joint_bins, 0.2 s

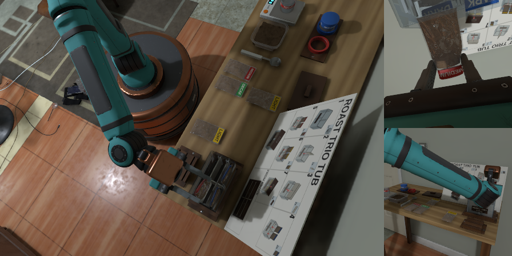R joints 8 5 113 111 45 -123, 857 50 973, 83 55 -13, -55 83 2, 48. Camera 984 97 1640, -39 1 -92, 45 87 -18

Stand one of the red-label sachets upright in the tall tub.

128 131 133 136 132 117 111
